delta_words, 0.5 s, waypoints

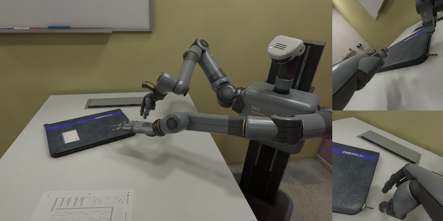R -93 517 933, -30 92 -24, -28 15 95, 10, tips 17 27 124, 25 64 126, 6 44 68, -13 41 61. L -112 551 758, -37 92 12, 87 38 -32, 28, tips 58 -103 74, 33 -143 96, 6 -153 102, -22 -144 97. Camera 1349, 1 47 88, 100 -2 0

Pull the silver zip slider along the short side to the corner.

R left 1 up 45 away 20 tipaway 0 open 2t500500500i501503500m500500506r500499505 L right 14 up 12 near 26 tipaway 0 close 1t500500500i500500500m500500500r500500500
